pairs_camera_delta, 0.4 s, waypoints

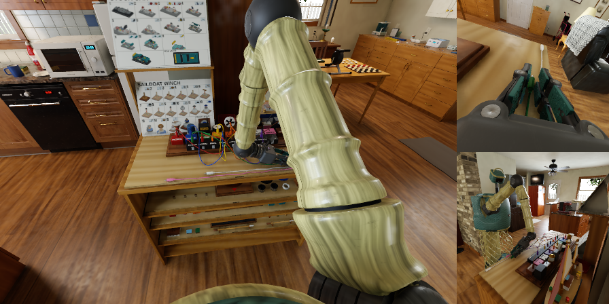R 278 31 872, 93 21 30, 10 64 -76, 17. Base. Head -29 39. Camera 620, 0 -77 -64

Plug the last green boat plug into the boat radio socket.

position x=+0 y=+1 z=+1 grip=-17 | base forward=+0 left=+0 turn_left=+0.0
